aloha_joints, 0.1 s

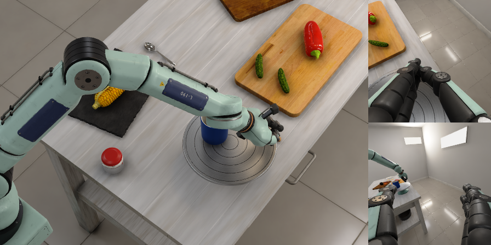R joints 4 -1 -4 145 76 66 -67, 467 -70 1231, 49 86 -12, 84 -51 -20, 152, tips 0 -92 177, 15 90 178, -15 90 178. L joints 45 27 -1 89 -61 25 142, 530 814 1002, 31 51 -80, 88 -47 4, 0, tips 0 -24 172, 15 -32 192, -15 -32 192. Torso joints 541. Camera 917 -7 2462, -36 41 -84, 78 62 -3
[0.778, 0.464, -0.025, 1.547, -1.071, 0.431, 2.482, 0.00, 0.000, -0.024, 0.172, 0.015, -0.032, 0.192, -0.015, -0.032, 0.192, 0.072, -0.014, -0.074, 2.525, 1.328, 1.154, -1.164, 1.00, 0.000, -0.092, 0.177, 0.015, 0.090, 0.178, -0.015, 0.090, 0.178, 0.541]

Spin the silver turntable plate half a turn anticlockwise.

[0.770, 0.479, -0.045, 1.551, -1.084, 0.408, 2.514, 0.00, 0.000, -0.042, 0.156, 0.015, -0.023, 0.192, -0.015, -0.023, 0.192, 0.071, -0.013, -0.073, 2.524, 1.331, 1.152, -1.164, 1.00, 0.000, -0.092, 0.177, 0.015, 0.090, 0.178, -0.015, 0.090, 0.178, 0.541]
